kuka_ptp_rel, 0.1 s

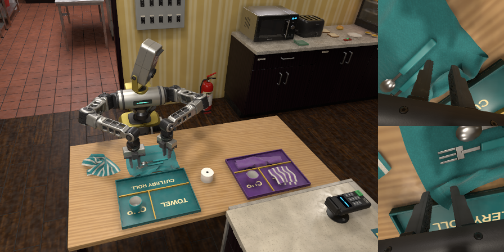R joints 108 24 -105 77 -73 87 -130, 518 -118 66, 1 0 -100, -1 100 0, 28. L joints 108 21 -104 85 108 -86 5, 477 68 62, 0 1 -100, 83 55 0, 24. Torso joints 289. Base. Camera 1707 -229 1178, -77 26 -58, 29 95 4

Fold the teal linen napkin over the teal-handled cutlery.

R: PTP_REL {A1 0.08, A2 -0.08, A3 0.05, A4 0.21, A5 0.04, A6 0.02, A7 0.28}
L: PTP_REL {A1 0.02, A2 -0.07, A3 -0.04, A4 -0.86, A5 0.23, A6 -0.15, A7 2.80}
